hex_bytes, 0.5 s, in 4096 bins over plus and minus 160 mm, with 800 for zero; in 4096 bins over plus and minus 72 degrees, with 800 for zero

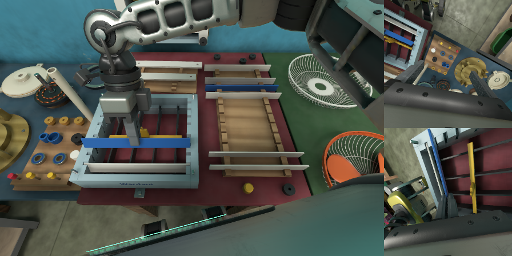R -127 336 186, 0 91 -42, 0 42 91, 3. L -410 164 142, 0 100 0, -97 0 -23, 110. Base. Head -13 57. Camera 440, 0 84 54, 100 0 0

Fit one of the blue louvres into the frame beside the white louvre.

8107FB87B8048037FDFFF800800800800800800000800800800800800
